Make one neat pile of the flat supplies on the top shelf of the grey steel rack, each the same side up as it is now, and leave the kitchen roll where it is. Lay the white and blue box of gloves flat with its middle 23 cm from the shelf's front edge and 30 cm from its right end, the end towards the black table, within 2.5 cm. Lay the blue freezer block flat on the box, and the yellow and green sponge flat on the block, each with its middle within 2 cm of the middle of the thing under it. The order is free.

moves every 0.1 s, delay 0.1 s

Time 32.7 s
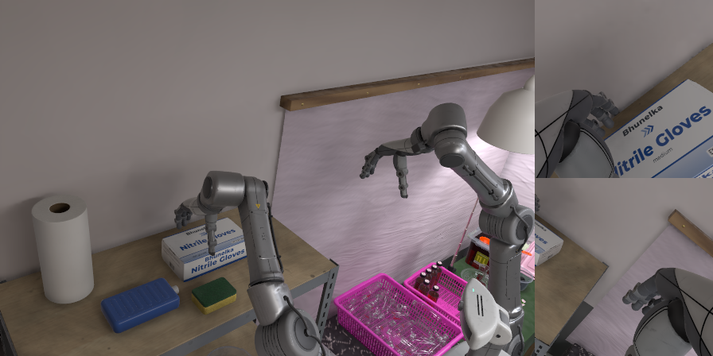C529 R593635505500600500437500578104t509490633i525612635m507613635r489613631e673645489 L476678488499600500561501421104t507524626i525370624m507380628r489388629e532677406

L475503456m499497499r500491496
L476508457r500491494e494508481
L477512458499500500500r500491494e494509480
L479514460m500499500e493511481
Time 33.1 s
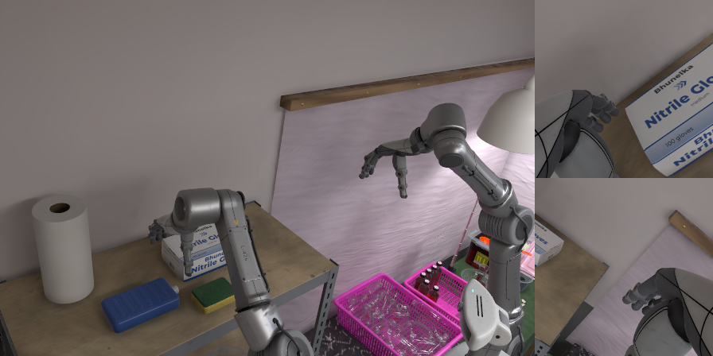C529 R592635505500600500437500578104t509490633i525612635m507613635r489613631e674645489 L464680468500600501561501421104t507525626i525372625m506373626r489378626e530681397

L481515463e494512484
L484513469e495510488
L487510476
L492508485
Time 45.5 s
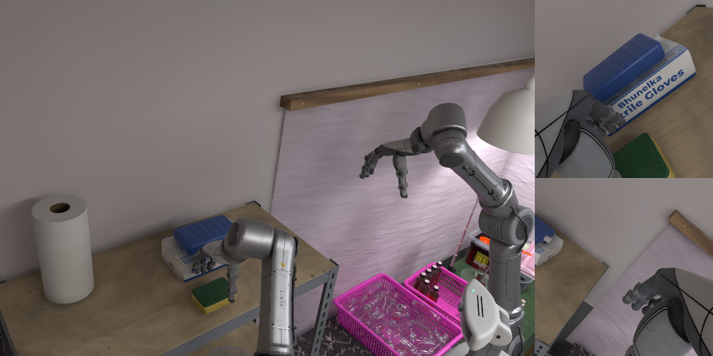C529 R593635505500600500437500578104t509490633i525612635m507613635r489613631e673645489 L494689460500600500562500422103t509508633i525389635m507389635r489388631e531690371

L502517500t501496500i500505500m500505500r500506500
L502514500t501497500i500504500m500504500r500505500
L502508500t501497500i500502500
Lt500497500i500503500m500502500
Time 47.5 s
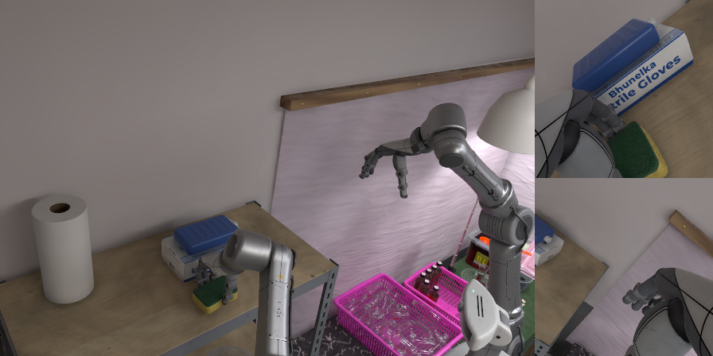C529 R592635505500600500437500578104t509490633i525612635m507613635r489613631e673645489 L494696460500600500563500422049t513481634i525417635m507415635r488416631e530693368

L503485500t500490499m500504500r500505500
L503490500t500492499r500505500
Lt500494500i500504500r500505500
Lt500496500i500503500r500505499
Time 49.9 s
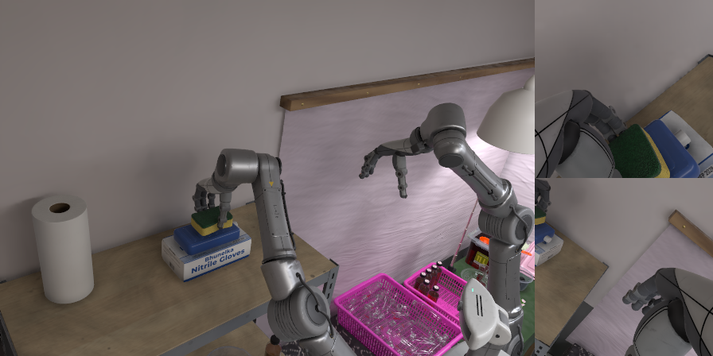C529 R593635505500600500437500578104t509490633i525612635m507613635r489613631e674645489 L486669501501600500556500417050t513485634i525418636m507418636r488422632e539672422

L501509502
L502506499e498501497
L502503499
hold
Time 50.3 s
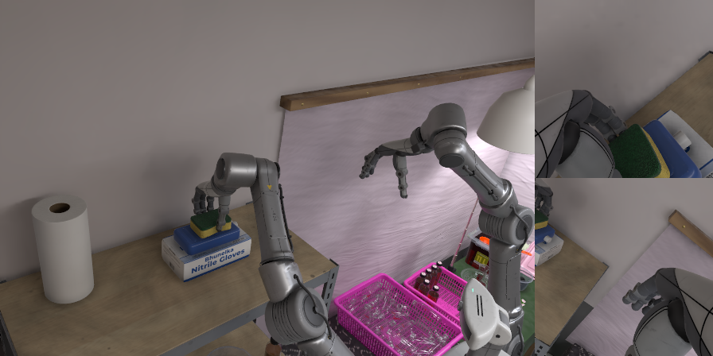C529 R592635504500600500437500578104t509490633i525612635m507613635r489613631e673645489 L485672501500600500556500417050t513485634i525418636m507418636r488422632e537673420

hold
hold
hold
hold
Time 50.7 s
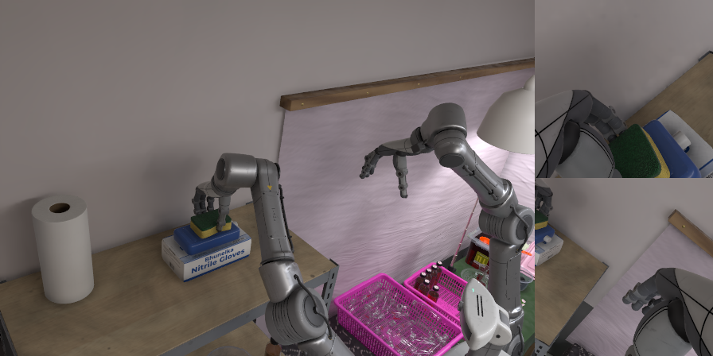C529 R593635505500600500438500578104t509490633i525612635m507613635r489613631e674645489 L485672501500600500556500417050t513485634i525418636m507418636r488422632e537673420

L502499498
hold
hold
L503499499
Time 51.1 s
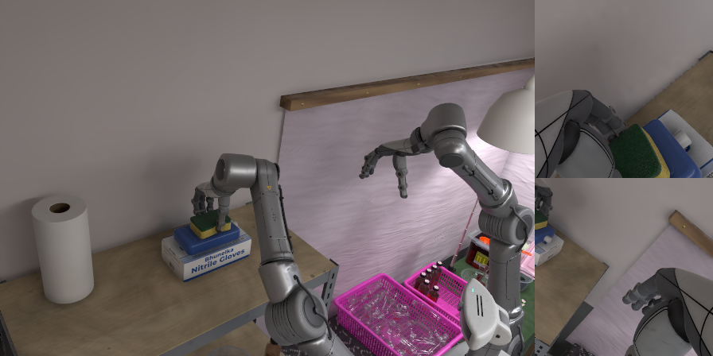C529 R592635504500600500437500578104t509490633i525612635m507613635r489613631e673645489 L485672501500600500556500417050t513485634i525418636m507418636r488422632e537673420

hold
hold
Lt501496500i500500499m500499500r500501499
Lt500502500i500494500m500493500r500493500
Lt499508500i500487500m500487500r501485500
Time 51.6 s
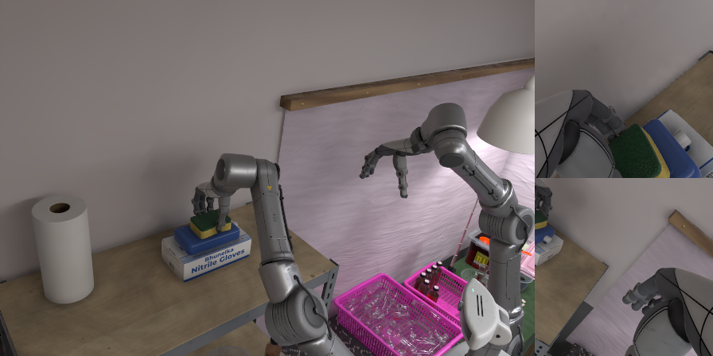C529 R593635505500600500437500578104t509490633i525612635m507613635r489613631e673645489 L485672501500600500556500417051t513485634i525418636m507418636r488421632e537673419

Lt498510500i500486500m500486500r501485500
Lt499509500i500490500r501485499
Lt499505500r500493499
Lt500501500i500499500
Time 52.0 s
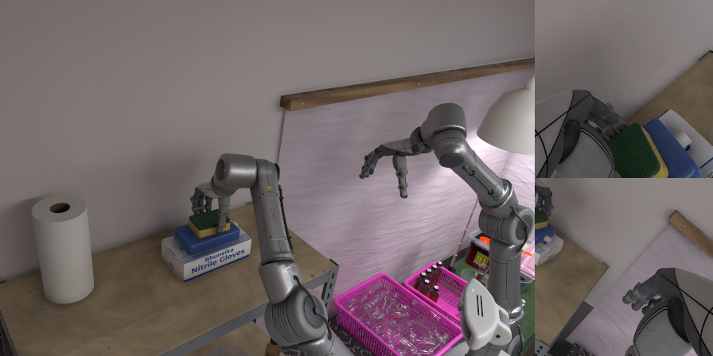C529 R592635505500600500437500578104t509490633i525612635m507613635r489613631e673645489 L485672501500600500556500417075t511495634i525403636m507403636r489404632e537673419

hold
L503496500
L503490500
L503483497
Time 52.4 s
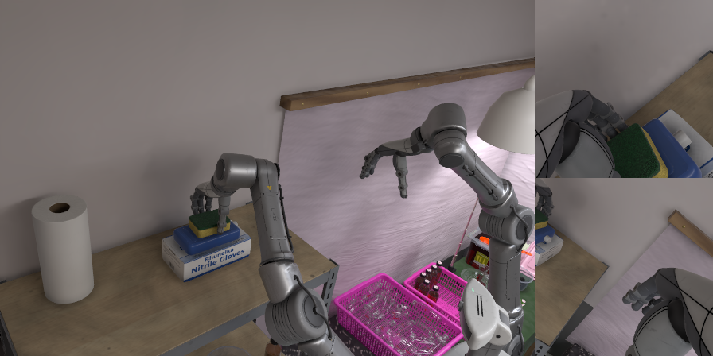C529 R592635505500600500437500578104t509490633i525612635m507613635r489613631e673645489 L485672501500600500556500417077t511496634i525402636m507402636r489401631e538672421

L504475493
L505475482
L506481468
L506487456
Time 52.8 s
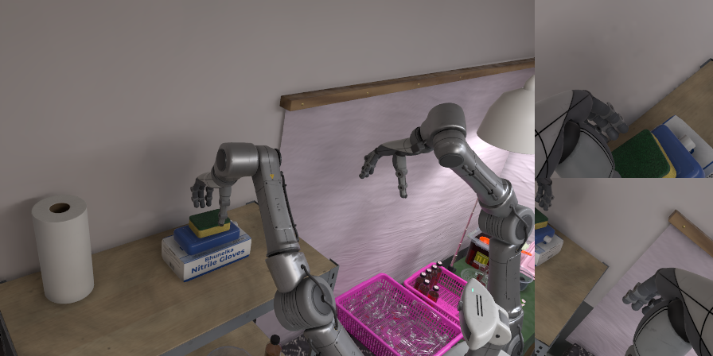C529 R593635505500600500437500578104t509490633i525612635m507613635r489613631e674645489 L486663498500600500556500417077t511496634i525402636m507402636r489401631e542669426

L505491450e492499457
L505494450e494501458
L506495453e495504463
L507496459e496505468
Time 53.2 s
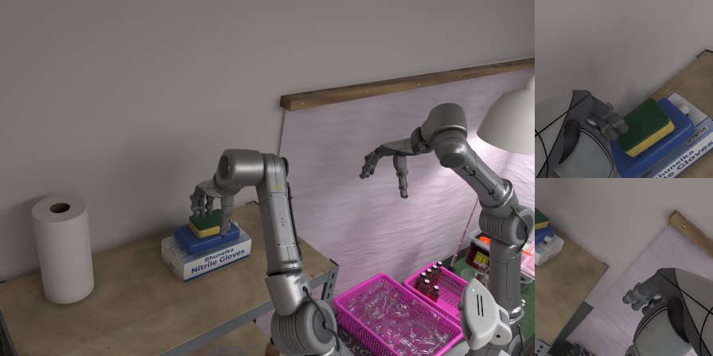C529 R592635504500600500437500578104t509490633i525612635m507613635r489613631e674645489 L488659478500600500557500418077t511496634i525402636m507402636r489401631e540669406

L507495465
L506495470
L505496474
L504497479
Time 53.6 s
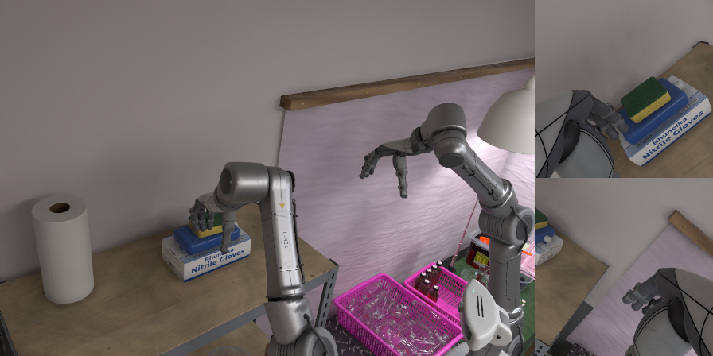C529 R593635505500600500438500578104t509490633i525612635m507613635r489613631e674645489 L490658462500600500557500418077t511496634i525402636m507402636r489401631e539671393

L503498485
L503498492
hold
L503499501
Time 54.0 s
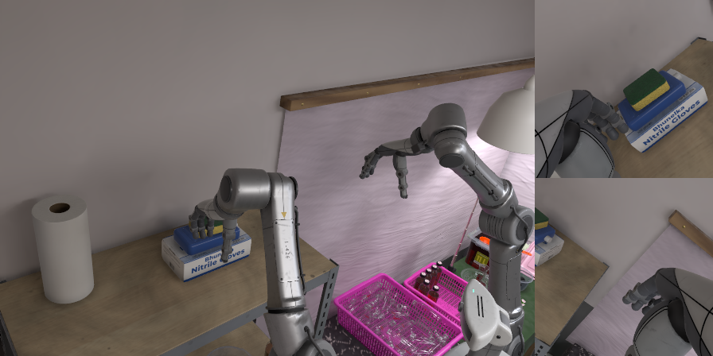C529 R592635504500600500437500578104t509490633i525612635m507613635r489613631e673645489 L490657455500600500557500418077t511496634i525402636m507402636r489401631e538673389

hold
hold
hold
hold
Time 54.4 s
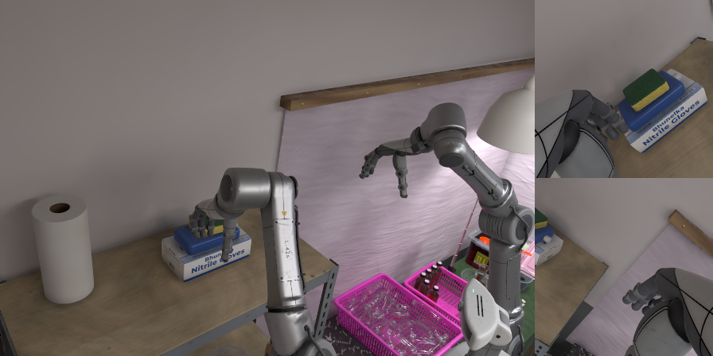C529 R593635505500600500438500578104t509490633i525612635m507613635r489613631e673645489 L491657456500600500556500417077t511496634i525402636m507402636r489401631e538673389

hold
hold
hold
hold
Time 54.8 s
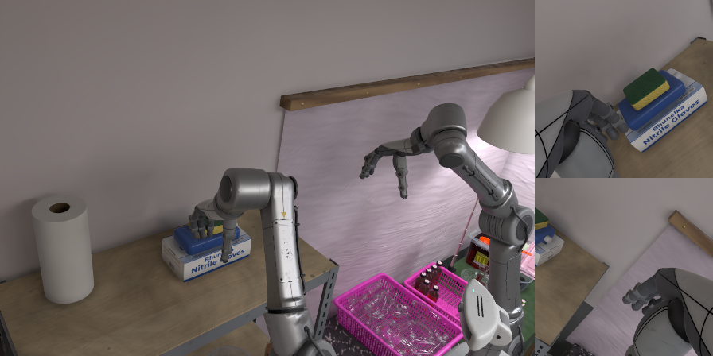C529 R592635504500600500437500578104t509490633i525612635m507613635r489613631e673645489 L490657455500600500556500417077t511496634i525402636m507402636r489401631e538673389

hold
hold
hold
hold
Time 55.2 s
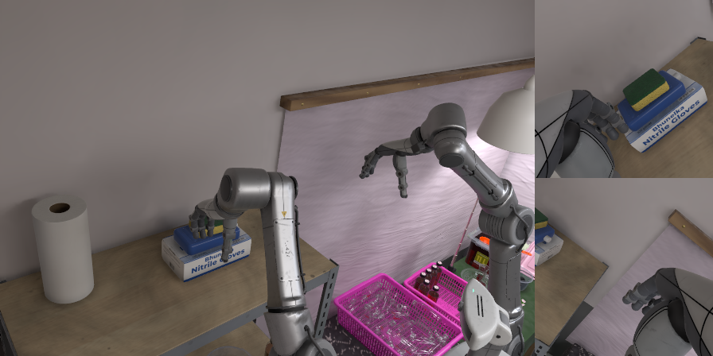C529 R593635505500600500437500578104t509490633i525612635m507613635r489613631e673645489 L490657455500600500556500417077t511496634i525402636m507402636r489401631e538673389

hold
hold
hold
hold
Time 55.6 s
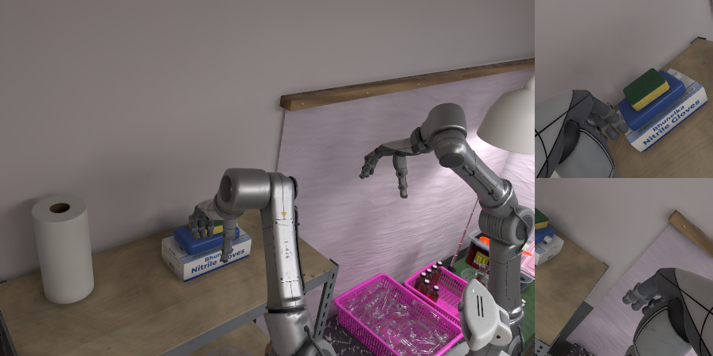C529 R592635505500600500437500578104t509490633i525612635m507613635r489613631e673645489 L490657455500600500556500417077t511496634i525402636m507402636r489401631e538673389

done
